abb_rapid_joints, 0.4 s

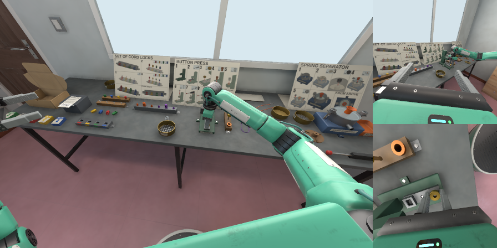R joints 58 34 -54 87 -118 105 161, 649 -235 50, -2 -1 -100, -87 49 1, 26. L joints 28 32 27 103 103 -89 138, 568 395 328, 49 -87 -7, -87 -49 -7, 110. Torso joints 573. Camera 136 -15 587, 70 -13 -70, -19 -98 0
T_ROB_R: MoveAbsJ [57.8,33.8,-53.5,87.0,-117.8,104.8,160.6], vmax, fine, tool0;
T_ROB_R: g_MoveTo 26.2;
T_ROB_L: MoveAbsJ [27.7,32.3,26.8,103.5,102.9,-89.4,138.0], vmax, fine, tool0;
T_ROB_L: g_MoveTo 110.0;
Set_torso [573.1];

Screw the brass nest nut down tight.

T_ROB_R: MoveAbsJ [59.2,34.6,-56.1,87.1,-116.2,102.8,141.5], vmax, fine, tool0;
T_ROB_R: g_MoveTo 41.2;
